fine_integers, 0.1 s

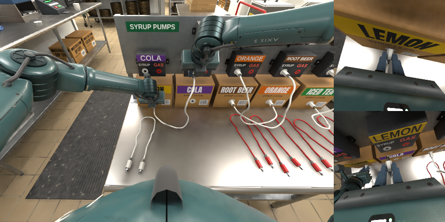R 576 -103 248, 58 -1 -81, 0 -100 1, 16. L 623 65 53, 56 0 -83, -1 -100 0, 16. Base. Head 0 46. Camera 107 0 520, 70 0 -71, 0 -100 0
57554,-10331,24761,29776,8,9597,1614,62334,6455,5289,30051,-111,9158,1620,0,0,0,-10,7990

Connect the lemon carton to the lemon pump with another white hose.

57736,-10378,24612,29800,6,9555,1,63750,6547,5401,29011,319,9402,12,1,-3,-1,-27,7975
